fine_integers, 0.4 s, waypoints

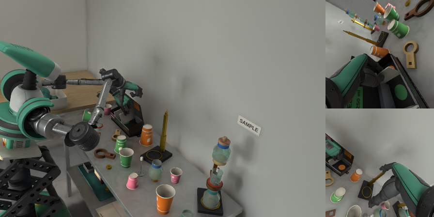R 513 -257 1122, 20 5 -98, 97 13 21, 96, tips 15 -12 123, 23 106 124, 6 106 125, -10 41 66, -21 39 60. L 654 32 868, 39 -8 -92, -1 100 -9, 0, tips 15 -38 124, 23 -52 126, 6 -53 125, -10 -43 56, -22 -42 51. Base. Camera -205 -1459 1795, 55 70 -45, 81 -57 10
51309,-25733,112235,19827,22640,2638,9600,1505,-1229,12298,2324,10553,12429,611,10630,12534,-974,4051,6628,-2108,3909,5983,65426,3152,86783,-405,27386,-1180,0,1501,-3815,12405,2335,-5163,12581,630,-5285,12497,-1014,-4261,5610,-2201,-4207,5080,0,0,0

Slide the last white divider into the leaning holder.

51301,-25717,112231,19826,22640,2636,9600,1492,-1200,12307,2312,10562,12425,593,10631,12533,-978,4066,6622,-2063,3905,5916,65664,3160,85737,-398,27374,-1175,18,1748,-5349,11855,2176,-4284,12188,586,-4608,12131,-1069,-4318,5614,-2152,-4169,5102,0,9,2
